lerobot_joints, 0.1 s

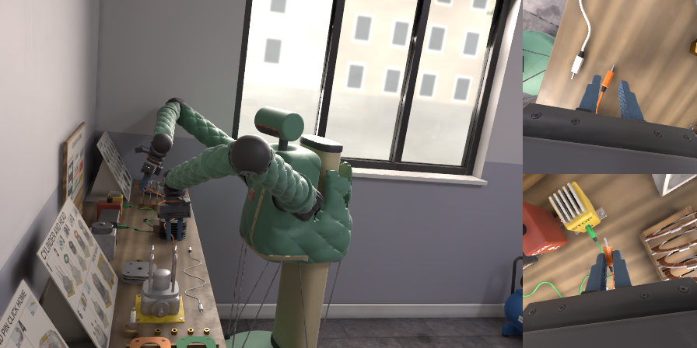R joints 131 55 -119 137 -90 83 -74, 578 -241 131, 29 -16 -94, -48 -88 -1, 11. L joints 125 38 -123 133 -77 81 -5, 538 156 50, -1 26 -97, 100 1 -1, 28. Torso joints 513. Camera 1011 1782 715, -43 -88 -23, -90 41 12
{"right_j1.pos": 131.3, "right_j2.pos": 55.2, "right_j3.pos": -119.5, "right_j4.pos": 136.6, "right_j5.pos": -89.8, "right_j6.pos": 82.7, "right_j7.pos": -74.4, "right_grip.pos": 10, "left_j1.pos": 125.4, "left_j2.pos": 38.4, "left_j3.pos": -123.0, "left_j4.pos": 133.0, "left_j5.pos": -76.7, "left_j6.pos": 80.5, "left_j7.pos": -5.4, "left_grip.pos": 26, "t1.pos": 513.5}

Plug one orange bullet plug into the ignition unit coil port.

{"right_j1.pos": 131.3, "right_j2.pos": 55.3, "right_j3.pos": -119.5, "right_j4.pos": 136.6, "right_j5.pos": -89.7, "right_j6.pos": 82.7, "right_j7.pos": -74.5, "right_grip.pos": 0, "left_j1.pos": 123.2, "left_j2.pos": 41.2, "left_j3.pos": -122.7, "left_j4.pos": 134.5, "left_j5.pos": -80.5, "left_j6.pos": 76.8, "left_j7.pos": -11.9, "left_grip.pos": 26, "t1.pos": 512.9}
